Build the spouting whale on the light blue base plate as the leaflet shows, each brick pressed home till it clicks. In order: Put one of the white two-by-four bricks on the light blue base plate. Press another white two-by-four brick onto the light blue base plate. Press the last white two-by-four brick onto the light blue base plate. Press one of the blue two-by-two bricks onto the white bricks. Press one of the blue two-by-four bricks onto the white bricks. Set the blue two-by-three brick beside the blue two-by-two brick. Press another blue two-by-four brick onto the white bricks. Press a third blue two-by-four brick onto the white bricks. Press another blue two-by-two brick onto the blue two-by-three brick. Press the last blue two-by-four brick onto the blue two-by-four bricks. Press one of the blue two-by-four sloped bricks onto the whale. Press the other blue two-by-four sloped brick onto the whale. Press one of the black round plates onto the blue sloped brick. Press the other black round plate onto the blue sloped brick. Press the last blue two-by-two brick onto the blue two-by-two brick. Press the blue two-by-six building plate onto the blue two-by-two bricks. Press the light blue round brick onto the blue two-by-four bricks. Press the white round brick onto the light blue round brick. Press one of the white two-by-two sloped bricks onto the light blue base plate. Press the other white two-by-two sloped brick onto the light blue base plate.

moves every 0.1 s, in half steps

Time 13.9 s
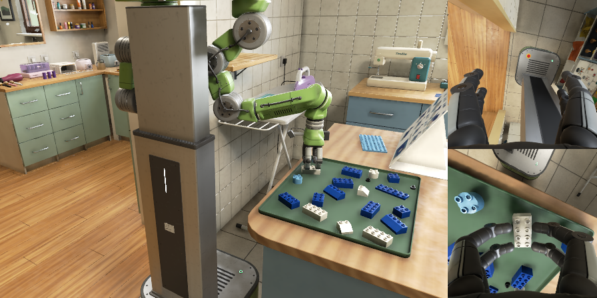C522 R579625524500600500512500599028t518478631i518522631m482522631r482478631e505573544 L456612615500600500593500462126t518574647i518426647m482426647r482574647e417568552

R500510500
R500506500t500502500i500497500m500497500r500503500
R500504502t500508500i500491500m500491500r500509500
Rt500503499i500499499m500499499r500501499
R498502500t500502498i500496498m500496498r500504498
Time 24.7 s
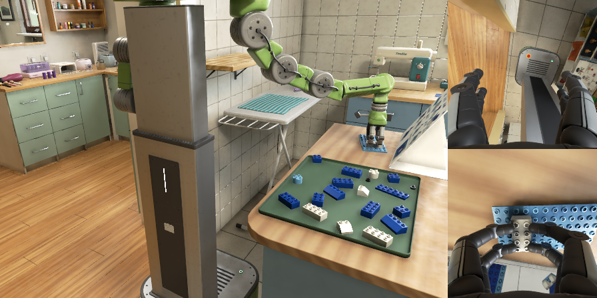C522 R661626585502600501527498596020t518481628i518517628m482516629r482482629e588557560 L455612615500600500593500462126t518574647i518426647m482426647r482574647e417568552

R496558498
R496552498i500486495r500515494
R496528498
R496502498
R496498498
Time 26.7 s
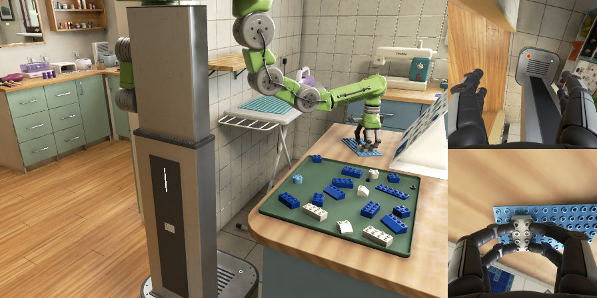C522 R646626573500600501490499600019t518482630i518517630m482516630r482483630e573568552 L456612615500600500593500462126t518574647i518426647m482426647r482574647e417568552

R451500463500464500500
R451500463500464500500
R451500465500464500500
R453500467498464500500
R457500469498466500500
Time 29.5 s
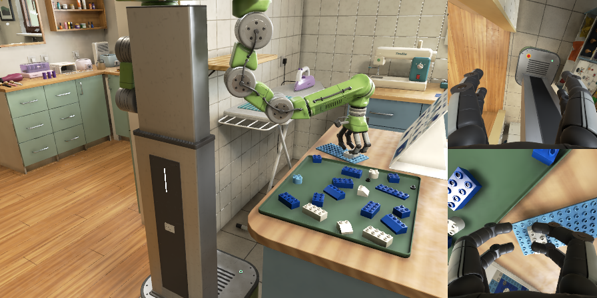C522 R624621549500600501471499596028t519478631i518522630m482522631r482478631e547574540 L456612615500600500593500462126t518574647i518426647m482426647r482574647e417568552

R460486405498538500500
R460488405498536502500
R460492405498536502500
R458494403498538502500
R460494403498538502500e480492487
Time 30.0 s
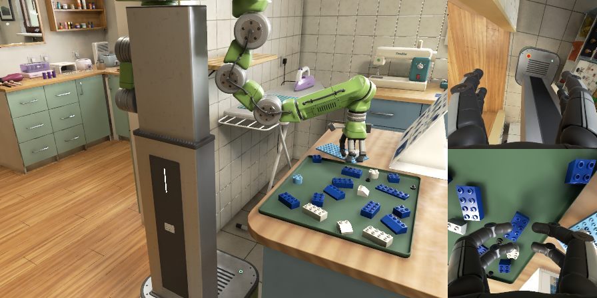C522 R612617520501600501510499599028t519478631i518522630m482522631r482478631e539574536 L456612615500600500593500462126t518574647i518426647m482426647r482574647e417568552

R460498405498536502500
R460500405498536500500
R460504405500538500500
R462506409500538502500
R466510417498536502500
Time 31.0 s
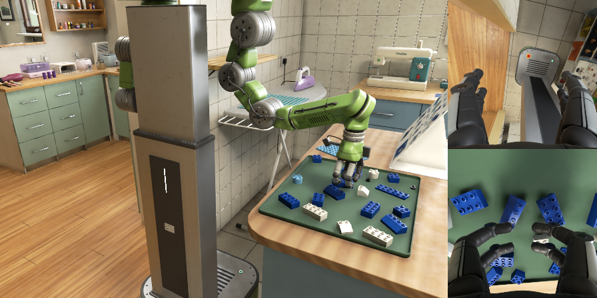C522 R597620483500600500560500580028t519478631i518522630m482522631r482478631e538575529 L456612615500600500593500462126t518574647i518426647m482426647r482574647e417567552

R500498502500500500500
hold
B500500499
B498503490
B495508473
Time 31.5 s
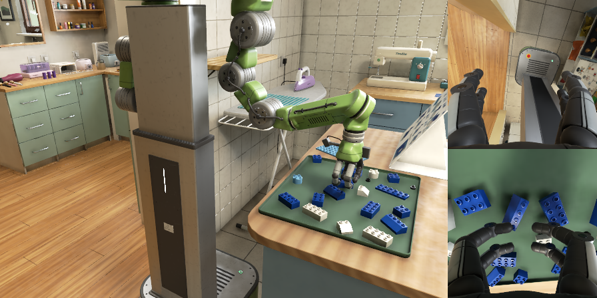C522 R595620480499600500562500578028t519478631i518522630m482522631r482478631e537575528 L457612616500600500592501460126t518574647i518426647m482426647r482574647e417567552

B491513455
B489516445
B489517442
B490516447
B492512458
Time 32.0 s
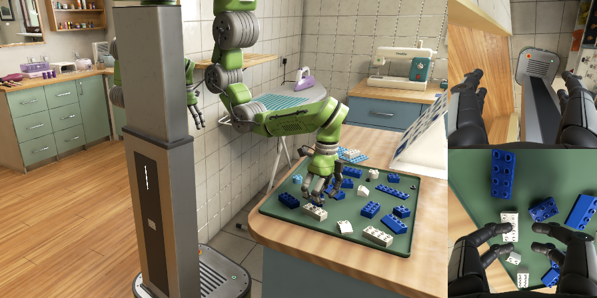C522 R568620458500600500577500564028t519478631i518522630m482522631r482478631e522575516 L459612618500600500582500443126t518574647i518426647m482426647r482574647e409567563

B495507475
hold
hold
hold
hold
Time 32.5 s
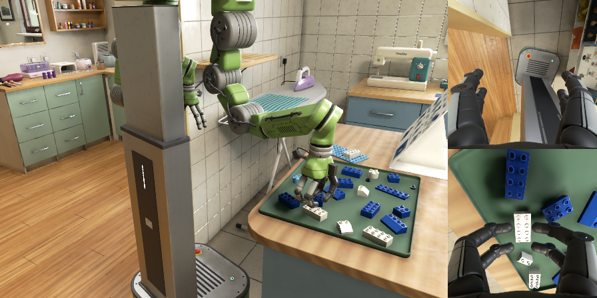C522 R565620455500600500578500562028t519478631i518522630m482522631r482478631e519575514 L461612618500600500580500441126t518574647i518426647m482426647r482574647e407567566

hold
hold
hold
hold
hold
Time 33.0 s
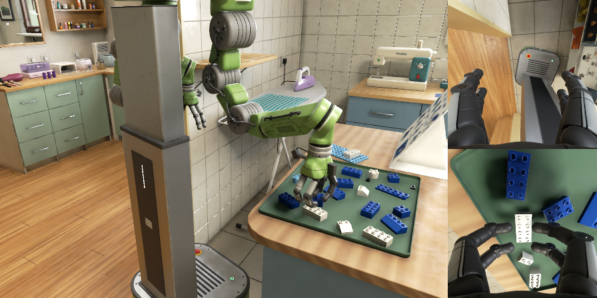C522 R565620455500600500578500562028t519478631i518522630m482522631r482478631e519575514 L461612618500600500580500441126t518574647i518426647m482426647r482574647e407567566

R502514502
R502526504
R500524504
R500516502
R500510500
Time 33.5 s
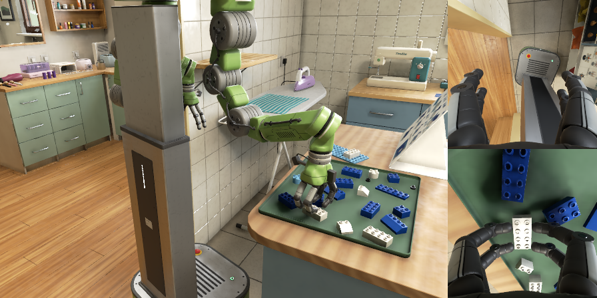C522 R565625456500600501578500562028t519478631i518522630m482522631r482478631e518578515 L461612618500600500580500441126t518574647i518426647m482426647r482574647e407567566

R500508500t499503500i500498501m500497500r500503500
Rt499508500i500492501m500492500r500508500
R498502502t500501500i500499500m500499500r500501500
Rt500503498i500495497m500495497r500505497
Rt500498500i500499500m500496500r500504500
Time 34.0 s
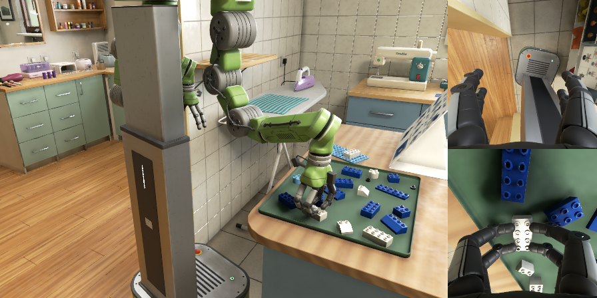C522 R565626455500600500578500562020t518482630i518518630m482517629r482483629e518578515 L461612618500600500580500441126t518574647i518426647m482426647r482574647e407567566

Ri500500501
Rt500501499i500498499m500498499r500502499
Rt500505497i500492496m500493496r500507496
Rt500509495i500487493m500487492r500512492
R500498500i500486492r500513492
R500482502i500486493
R502464504
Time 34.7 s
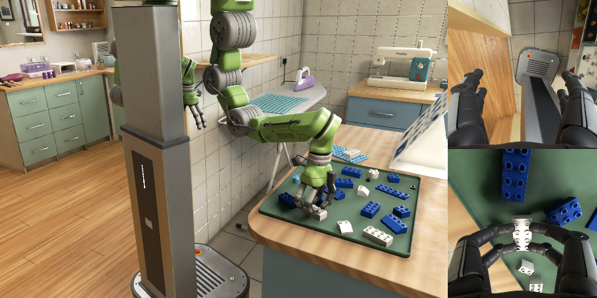C522 R565626455500600500578500562019t518482630i518518630m482516630r482483630e518578515 L461612618500600500580500441126t518574647i518426647m482426647r482574647e407567566

R508452514
R513448532
R526458561500502500500
R538472585
R544482595500502500500e489486530 Le500502500
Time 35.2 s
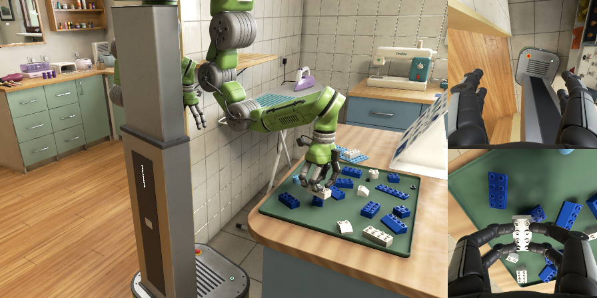C522 R571614468500600500579500562019t518482630i518517630m482516630r482483630e517574519 L461612618500600500580500441126t518574647i518426647m482426647r482574647e407567566

R546488597502502500500e489482526 Le500504500
R546490597502502500500e491486520 Le500504500
R544494595e496496514
R544496595502502498500
R546498597
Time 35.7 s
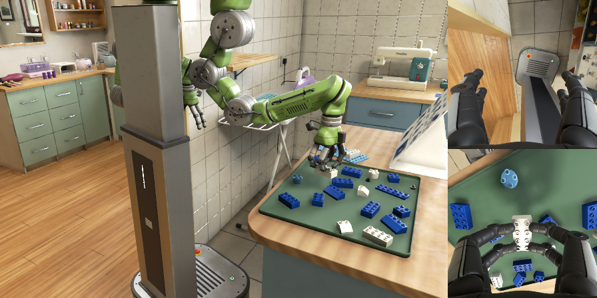C522 R583611494500600499580501560019t518482630i518517630m482516630r482483630e516572524 L461612618500600500580500441126t518574647i518426647m482426647r482574647e407568566

R545498599502502500500
R546500597
R546502597502502500500
R546502597502502498500
R546504597502502498500
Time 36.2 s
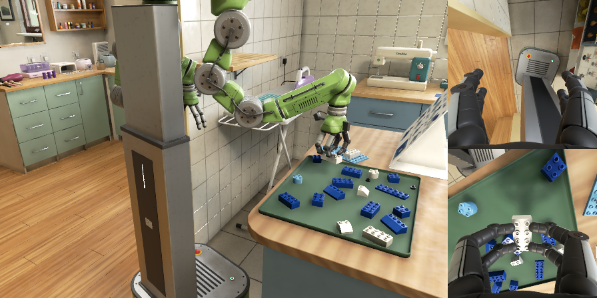C522 R594611518499600499581501559019t518482630i518517630m482516630r482483630e523573526 L461612618500600500580500441126t518574647i518426647m482426647r482574647e407568566

R546506597
R546506597502502500500
R546506597
R546508595502502498500
R546512595
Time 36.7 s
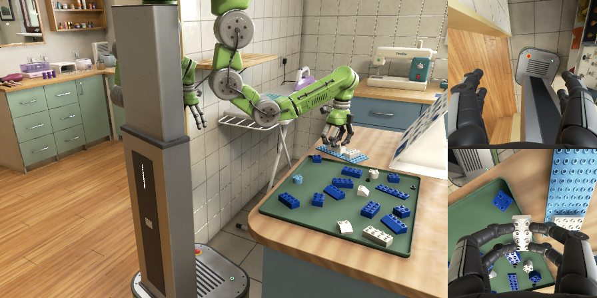C522 R607613545499600499582501558019t518482630i518517630m482516630r482483630e537575533 L461612618500600500580500441126t518574647i518426647m482426647r482574647e407568566

R542514591502502498500
R538514581
R530514563502502498500
R521514545
R511508522
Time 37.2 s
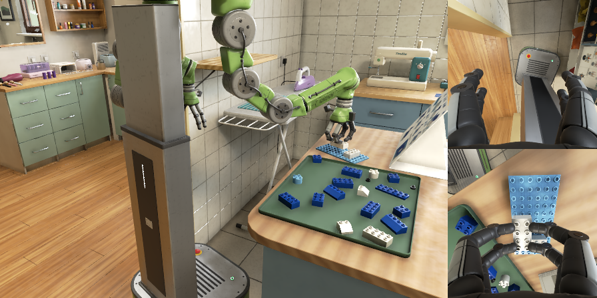C522 R617618567500600500583501556019t518482630i518517630m482516630r482483630e547574541 L461612618500600500580500441126t518574647i518426647m482426647r482574647e407568566

R502500506
hold
hold
hold
hold
R500500498
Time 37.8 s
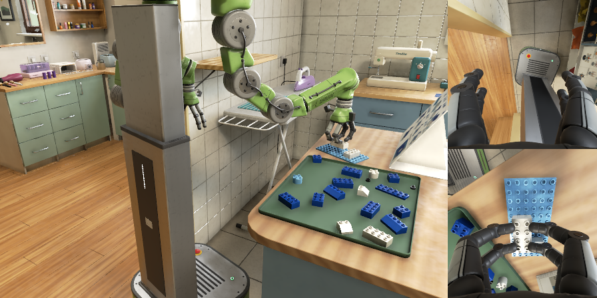C522 R618618568500600500583500556019t518482630i518517630m482516630r482483630e548574542 L461612618500600500580500441126t518574647i518426647m482426647r482574647e407568566

hold
R498498498
hold
hold
hold
R500510498500502500500
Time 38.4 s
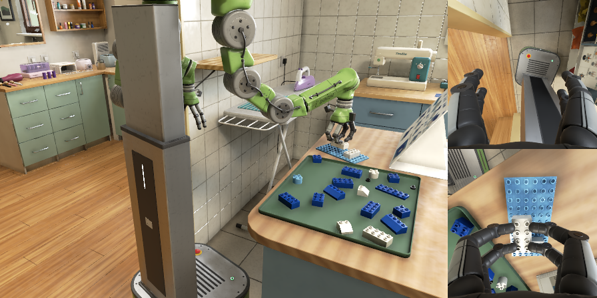C522 R618619568500600500583500556019t518482630i518517630m482516630r482483630e548574541 L461612618500600500580500441126t518574647i518426647m482426647r482574647e407568566

R500520498
R500520500
R498516500
R498510500
R498508498
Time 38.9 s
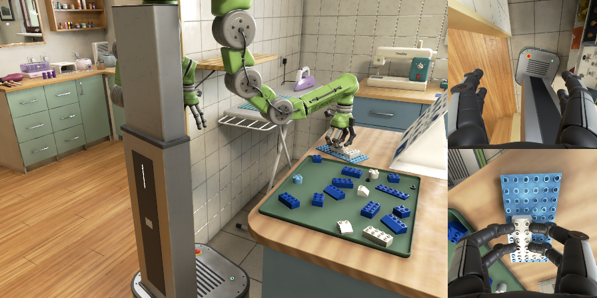C522 R618624568500600500583500555019t518482630i518517630m482516630r482483630e547576541 L461612618500600500580500441126t518574647i518426647m482426647r482574647e407568566

R500506498
R500506498
R498504498
hold
hold
R500500498
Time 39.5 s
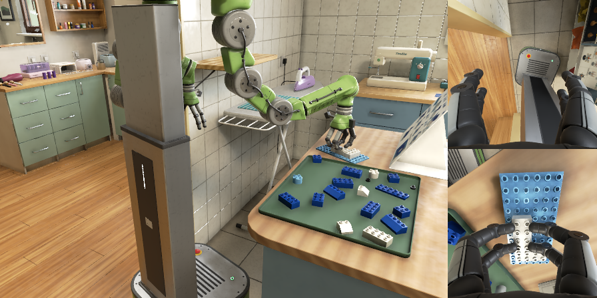C522 R618625567500600500583500555019t518482630i518518630m482516630r482483630e547576541 L461612618500600500580500441126t518574647i518426647m482426647r482574647e407568566

R500502500
hold
R498510500t500509495i500486492m500487493r500513494
R498520500
R496530500
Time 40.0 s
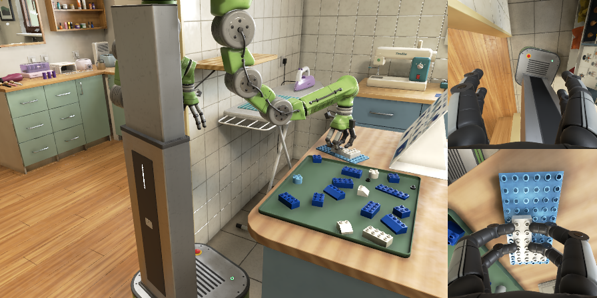C522 R618625567501600501583499555020t518482630i518518630m482516630r482483630e547576541 L460612618500600500580500441126t518574647i518426647m482426647r482574647e407568566

R496538500
R496542500
R496550498
R496550498
R496546498t500507499i500490497m500490496r500511497
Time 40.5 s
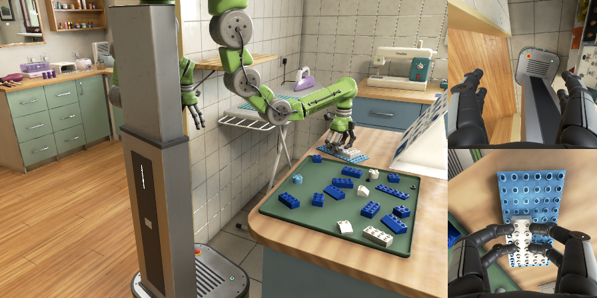C522 R619627567502600501583497555020t518481628i518518628m482516628r482483628e547577541 L459612618500600500580500441126t518574647i518426647m482426647r482574647e407568566

R496522500t500502500i500496499m500496499r500504499
R496498500t500499501i500500501m500500501r500500501
R496492500t500498500i500501500m500501500r500499500
Rt500497500i500502500m500502500r500498500
Rt500497500i500503500m500503500r500497500
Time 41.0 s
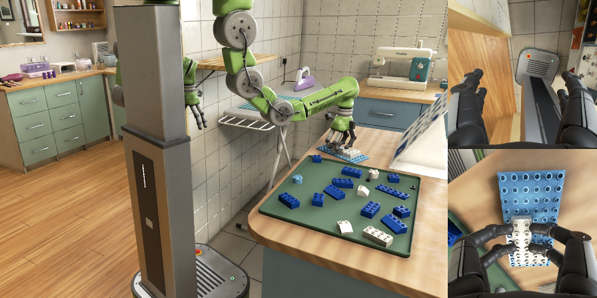C522 R619626568500600500583500555023t518480628i518519628m482517629r482482628e547577541 L461612618500600500581501441126t518574647i518426647m482426647r482574647e407568566

Rt500496501i500505501m500507501r500495501
Ri500505501r500495501
Rt500497501i500504501m500505501r500495501
Rt500498501i500503501m500503501r500497501
R500494494t500503501i500499501m500499501r500501501
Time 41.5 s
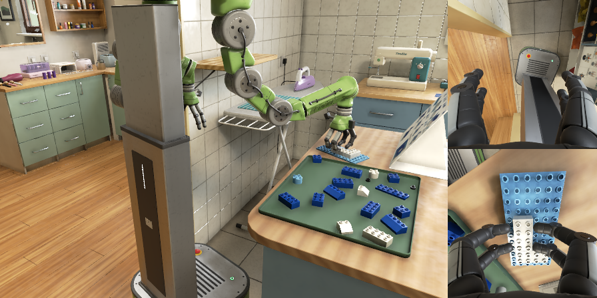C522 R618626567500600500583500555033t518475630i518524630m482524630r482476630e547577541 L461612618500600500580500441126t518574647i518426647m482426647r482574647e407568566

R496484484t500507500i500494499m500494499r500506499
R493480466500498500500t500502500i500500501m500500501r500500501
R487482442t500503499i500495498m500495498r500505498
R486484420498498500500t500498501i500501501m500501501r500499501
R484488406
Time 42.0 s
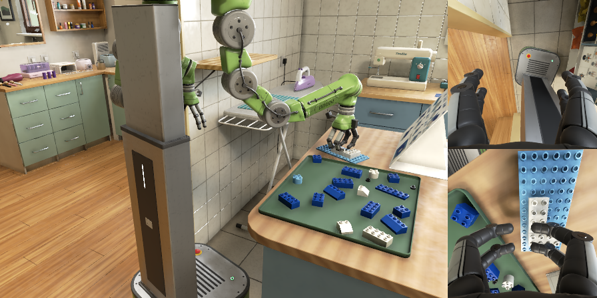C522 R616622555500600500582500557025t518480630i518520629m482520630r482480629e544577536 L461612618500600500580500441126t518574647i518426647m482426647r482574647e407568566

R485488398500498500500
R485490396
R483492396
R483492396498498502500
R483492398
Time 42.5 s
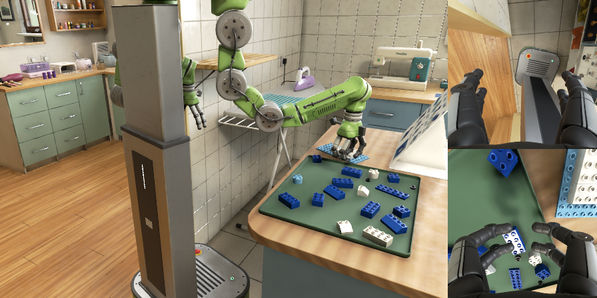C522 R612619527500600501582499558028t518478631i518522630m482522631r482478631e538578527 L461612618500600500580500441126t518574647i518426647m482426647r482574647e407568566

R485494398498498500500
R485496396498498500500
R485496396
R483496398498498500500
R483494398
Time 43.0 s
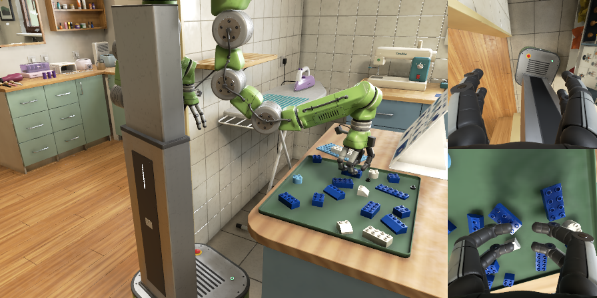C522 R608618498500600501580499559028t518478631i518522630m482522631r482478631e537576519 L461612618500600500580500441126t518574647i518426647m482426647r482574647e407568566

R485496398
R485498398498498500500
R483500398
R483498398498498500500
R485498398
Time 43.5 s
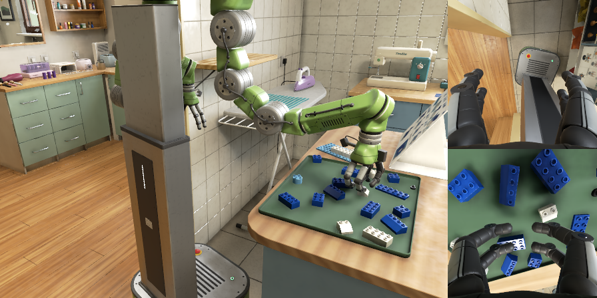C522 R604618472500600501580499560028t518478631i518522631m482522631r482478631e540573508 L461612618500600500580500441126t518574647i518426647m482426647r482574647e407568566

R485500398498498500500
R485500398
R483502398
R483504402498498500500
R486506408
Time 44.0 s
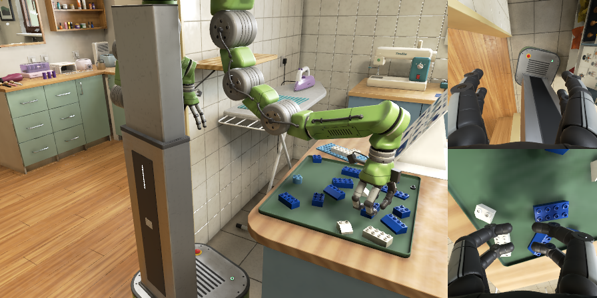C522 R599619440500600501578500562028t518478631i518522631m482522631r482478631e544568493 L461612618500600500580500441126t518574647i518426647m482426647r482574647e408568566

R488508422
R491508442
R495506466498498500500
hold
hold
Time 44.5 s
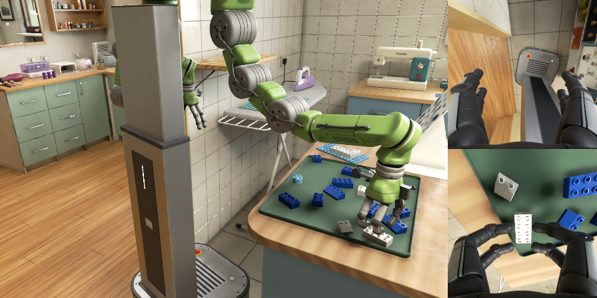C522 R597621426500600501578500563028t518478631i518522631m482522631r482478631e547563484 L461612618500600500580500441126t518574647i518426647m482426647r482574647e408568566

R500498504
hold
hold
hold
R500498504
hold
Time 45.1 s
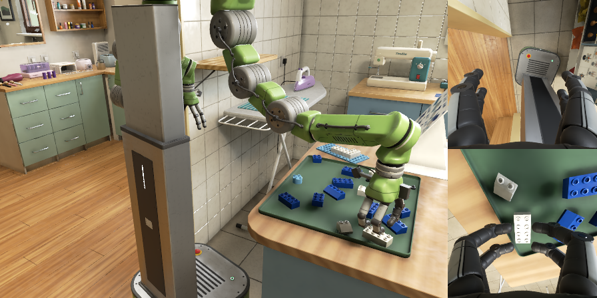C522 R598621427500600500578500563028t518478631i518522631m482522631r482478631e547564484 L461612618500600500580500441126t518574647i518426647m482426647r482574647e408568566

hold
hold
R500510502
R500522502
R500522502
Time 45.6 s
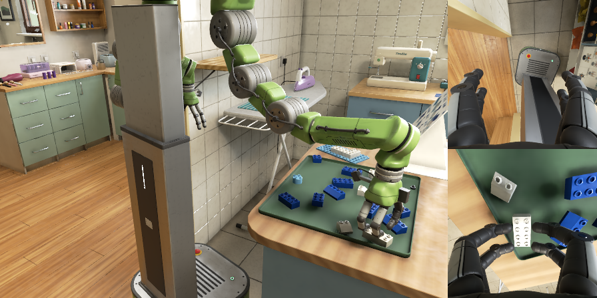C522 R598624427499600500578500563028t518478631i518522631m482522631r482478631e547564484 L461612618500600500580500441126t518574647i518426647m482426647r482574647e408568566

R500514502
R498508502
R498504502t500503500i500497500m500497500r500503500
R498504502t500506500i500492500m500491500r500508500
Ri500490500m500495500r500510500
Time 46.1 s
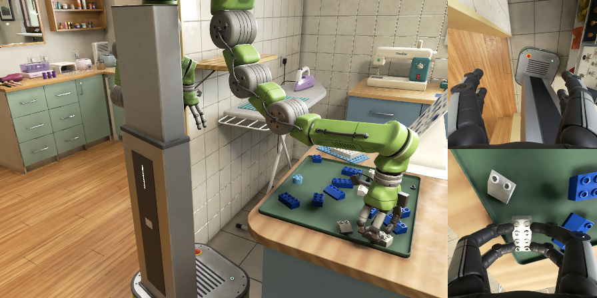C522 R598626427500600500578500563020t518482631i518518631m482517631r482482631e547565485 L461612618500600500580500441126t518574647i518426647m482426647r482574647e408568566

R500500500i500495500m500495500r500505500
Rt500499498i500498498m500497498r500502498
Rt500503497i500492495m500491495r500507495
Rt500507495i500487493m500486492r500513492
R498496502t500506497i500490495m500490495r500511494
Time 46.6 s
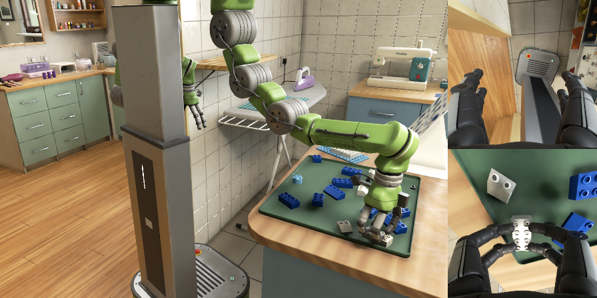C522 R598626427500600500578500563019t518481630i518517630m482515630r482483631e547565484 L461612618500600500580500441126t518574647i518426647m482426647r482574647e407568566

R498480502
R500464504
R503454520
R505452540500502500500
R510460568m500490495r500512494
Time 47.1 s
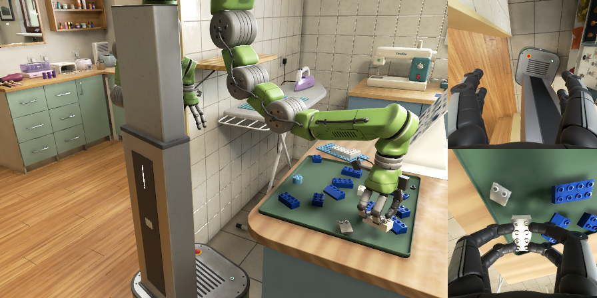C522 R599616432500600499578500562019t518481630i518517630m482516630r482483631e546565487 L461612618500600500580500441126t518574647i518426647m482426647r482574647e408568566

R518474592500502500500t501507497i500488494m500488494r500514493
R519482605t501508496i500487493m500487493r500515491
R519486609i500486493r500516491
R519488609502502502500
R519490609e491502550 Le500502500
